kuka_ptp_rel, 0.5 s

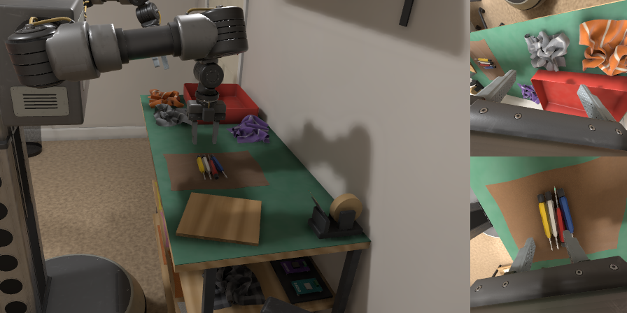R joints 101 4 -109 101 -70 7 -82, 467 -31 102, 0 0 -100, 100 -2 0, 50. L joints 17 96 -11 113 -70 24 96, 394 493 199, 22 -41 -89, 41 86 -29, 110. Torso joints 675. Base. Camera 211 -1134 608, 28 85 -44, 96 -27 8

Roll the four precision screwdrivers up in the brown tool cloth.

R: PTP_REL {A1 0.14, A2 0.04, A3 0.10, A4 0.14, A5 -0.07, A6 0.09, A7 0.11}
L: PTP_REL {A1 23.63, A2 -17.17, A3 -22.79, A4 4.50, A5 1.86, A6 -3.39, A7 -16.49}
SET_torso({t1 -1.2})
